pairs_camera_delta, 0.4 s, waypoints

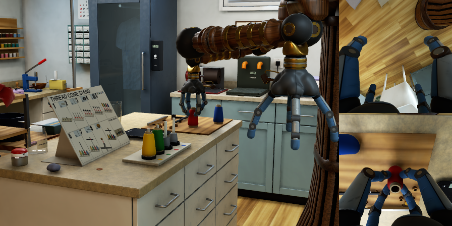R 126 -3 2527, 0 99 17, -92 7 -38, 39, tips 0 -30 178, 29 0 179, 0 29 178, -30 0 178. L 334 58 1295, 0 99 17, 18 -17 97, 195, tips 0 110 179, 110 0 179, 0 -110 179, -110 0 179. Base. Camera 1376, 0 -99 -17

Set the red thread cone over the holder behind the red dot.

R: position x=+0 y=-3 z=+0 grip=-16 thumb thumb_x=+0 thumb_y=+15 thumb_z=-8 index index_x=-25 index_y=+1 index_z=-13 middle middle_x=+0 middle_y=-22 middle_z=-12 ring ring_x=+22 ring_y=+0 ring_z=-12 | L: position x=+0 y=+0 z=+0 | base forward=+0 left=+0 turn_left=+0.0
